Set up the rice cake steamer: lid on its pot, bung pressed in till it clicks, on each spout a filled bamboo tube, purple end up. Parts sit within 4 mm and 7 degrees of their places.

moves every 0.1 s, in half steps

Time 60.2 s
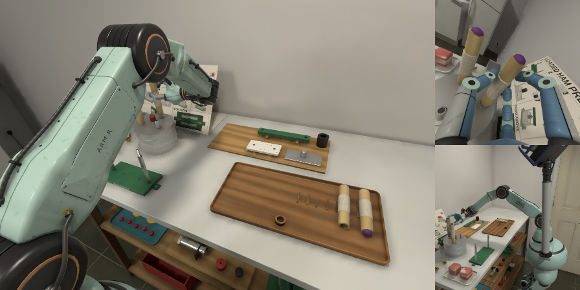C535 R434586465418517554555498584033t500473652i520512646m480511647e460524364

R500524500
R500514500
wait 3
R500500500t500505499i501500500m499501500
Rt500501500i499500500m499500500
R500498500t500498500i502501500m498501500
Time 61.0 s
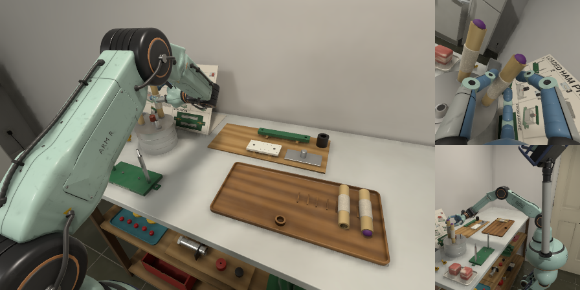C535 R434588465418517554555498584034t500473652i520513647m480512647e460526365

Rt500495499i504501500m496501500
R500500500t500488497i510504500m491504500
Rt500486495i516508500m485508500
Rt500493496i512506500m491506500
Rt500500498i505503500m497502500
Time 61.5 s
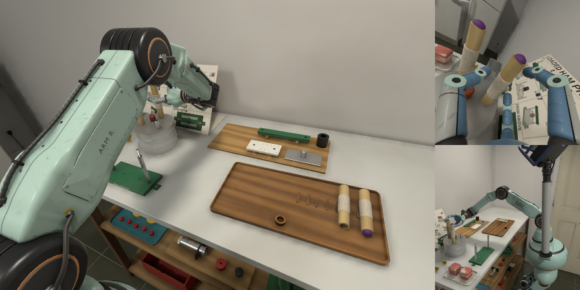C535 R434588465418517554555498584063t500460648i535520647m467519647e460526365

Rt500504499i498498500
R509498495500498497500i497498499m503498499
R523494484502494493500t500508498i490494498m509494498
R542490472503490489500t500504499i497498499m503498499
R560488459504486483500t500509498i491495498m509495498
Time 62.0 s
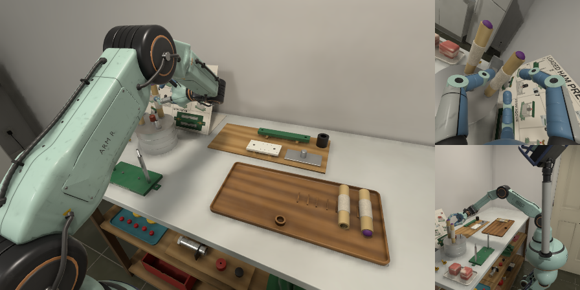C535 R441586460416522550550493586048t500467646i528516645m473515646e463525363

R573490450505482479500t500498501i502501501m497502501
R578492443507480478500t500497501
R581498437505480476500
R584502434507478475500
R582504436507478475500
